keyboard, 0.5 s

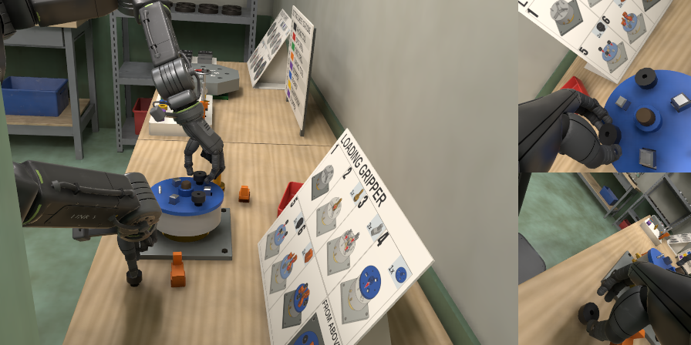R -184 542 739, 6 100 3, -25 -1 97, 33, tips 12 17 104, 20 62 105, 5 63 105, -8 34 55, -18 33 50. L -92 468 961, -18 98 5, -96 -19 23, 26, tips 13 -20 104, 20 -60 105, 4 -59 105, -8 -34 48, -18 -34 43. Base. Camera 1447, 3 43 90, 100 -7 0

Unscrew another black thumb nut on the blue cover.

L> d1 s1 e59 z2 middle 0 -1 0 ring 0 0 3 little 0 0 3
